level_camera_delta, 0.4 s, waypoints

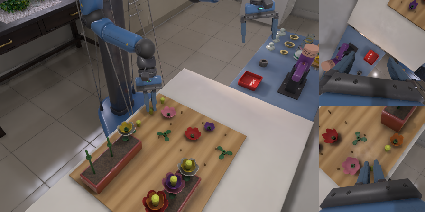R -31 664 651, 9 85 -52, -99 0 -17, 15. L 374 458 824, 18 95 -25, -96 23 19, 94. Base. Camera 711, 0 71 71, 100 0 0

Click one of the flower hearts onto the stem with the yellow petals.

R491431482500514500485 L500500500 B500500500
